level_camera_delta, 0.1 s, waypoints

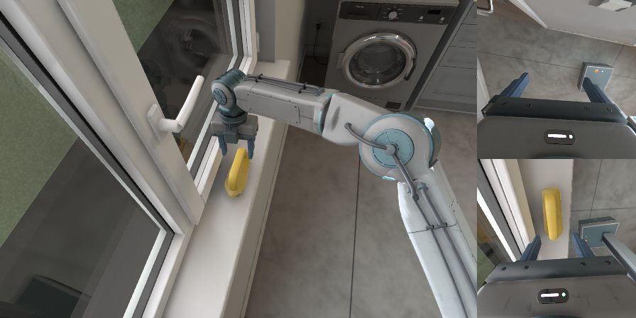R -66 661 469, -3 99 -14, 97 0 -23, 64. L -281 500 -923, 0 100 0, 18 0 98, 110. Camera 1788, -8 83 56, 100 10 0

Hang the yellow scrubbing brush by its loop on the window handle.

R495506505501505500500 L501500499500500500500
